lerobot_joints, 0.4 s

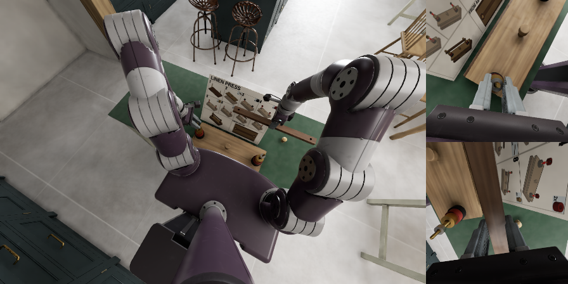R joints -16 31 8 109 0 33 106, 429 -87 238, 0 0 -100, 100 0 0, 31. L joints 44 15 38 122 59 31 8, 276 263 189, 17 -45 -88, -94 -35 0, 22. Torso joints 810. Base. Camera -8 26 860, 32 16 -93, 45 -89 0
{"right_j1.pos": -15.6, "right_j2.pos": 30.6, "right_j3.pos": 8.4, "right_j4.pos": 108.6, "right_j5.pos": -0.4, "right_j6.pos": 32.6, "right_j7.pos": 105.7, "right_grip.pos": 33, "left_j1.pos": 44.2, "left_j2.pos": 15.2, "left_j3.pos": 38.4, "left_j4.pos": 121.5, "left_j5.pos": 58.6, "left_j6.pos": 30.7, "left_j7.pos": 8.5, "left_grip.pos": 24, "t1.pos": 810.4, "forward.pos": 0.0, "left.pos": 0.0, "turn_left.pos": 0.0}

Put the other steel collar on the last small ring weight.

{"right_j1.pos": -15.6, "right_j2.pos": 30.7, "right_j3.pos": 8.3, "right_j4.pos": 108.5, "right_j5.pos": -0.4, "right_j6.pos": 32.8, "right_j7.pos": 105.8, "right_grip.pos": 0, "left_j1.pos": 44.2, "left_j2.pos": 15.9, "left_j3.pos": 39.7, "left_j4.pos": 120.4, "left_j5.pos": 59.9, "left_j6.pos": 30.2, "left_j7.pos": 7.1, "left_grip.pos": 1, "t1.pos": 810.3, "forward.pos": -0.2, "left.pos": -0.2, "turn_left.pos": 0.0}
